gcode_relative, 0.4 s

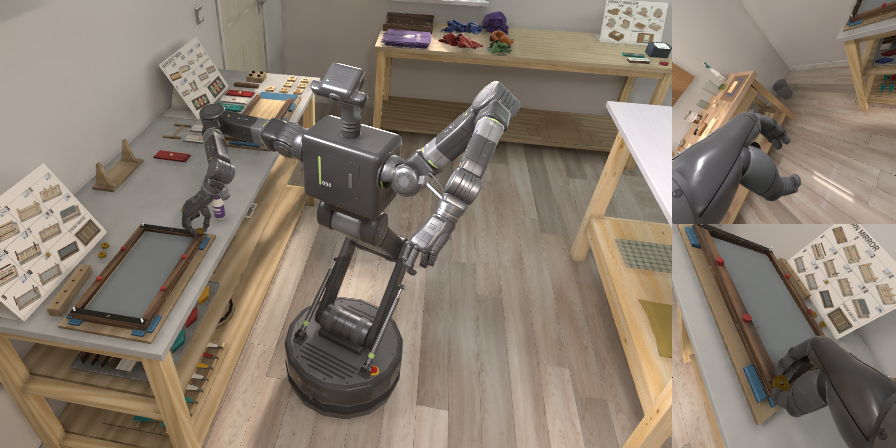R 349 -381 59, 1 1 -100, 83 -55 1, 17, tips 16 31 124, 24 62 125, 6 64 126, -10 41 57, -22 41 52. L 331 394 271, 0 0 -100, -95 30 0, 46, tips 15 -16 124, 24 -77 125, 6 -77 125, -10 -40 66, -22 -39 60. Base. Camera 1235 688 1119, -68 -40 -62, -52 85 1

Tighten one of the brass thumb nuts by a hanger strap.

T1 G91 G1 X0.0 Y-1.4 Z-0.2 A0.1 B-0.1 C-34.9 S3.1
T1 M100 (thumb) -0.1 -2.1 0.5
T1 M100 (index) 0.6 2.7 0.8
T1 M100 (middle) 0.5 2.5 1.2
T1 M100 (ring) -1.0 0.7 -0.8
T2 G91 G1 X0.2 Y0.4 Z-0.2 A0.0 B0.0 C0.0 S46.0
